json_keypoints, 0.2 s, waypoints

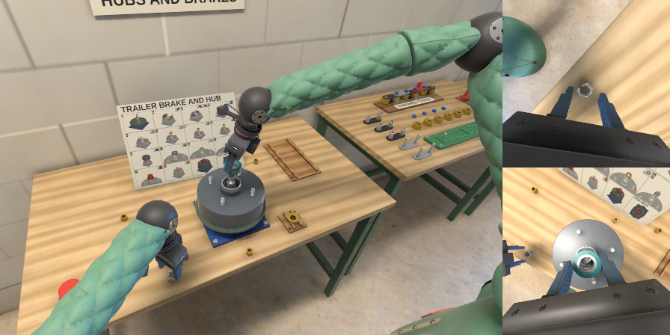R 680 236 233, 21 20 -96, 70 -71 0, 51. L 524 468 47, 0 0 -100, 82 57 0, 46. Base. Camera 98 456 757, 68 -33 -66, -39 -92 6
{"right": {"points": [655.1, 211.8, 347.9, 655.5, 261.2, 233.0, 705.3, 211.0, 233.3]}, "left": {"points": [523.8, 467.9, 166.8, 551.1, 486.5, 46.8, 496.5, 448.9, 46.9]}, "base": [0.0, 0.0, 0.000]}

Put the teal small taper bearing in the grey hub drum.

{"right": {"points": [654.1, 219.3, 335.0, 658.1, 265.7, 220.3, 700.9, 222.5, 220.4]}, "left": {"points": [523.7, 467.4, 166.8, 551.0, 486.1, 46.8, 496.4, 448.5, 46.8]}, "base": [0.0, 0.1, 0.000]}
